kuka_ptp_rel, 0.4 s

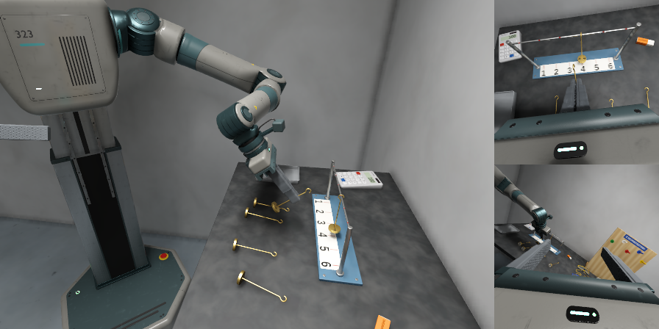R joints 22 14 5 133 -104 77 -43, 549 -86 390, 46 88 -7, 83 -40 40, 128. L joints 49 55 -64 115 30 -100 -78, 604 436 110, 38 46 -80, 78 -63 0, 2. Torso joints 829. Camera 1058 -3 541, -74 47 -47, 54 84 0

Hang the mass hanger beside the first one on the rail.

L: PTP_REL {A1 -1.97, A2 -0.38, A3 -6.48, A4 0.21, A5 -18.93, A6 -2.47, A7 3.28}
L: GRIP(0.0)
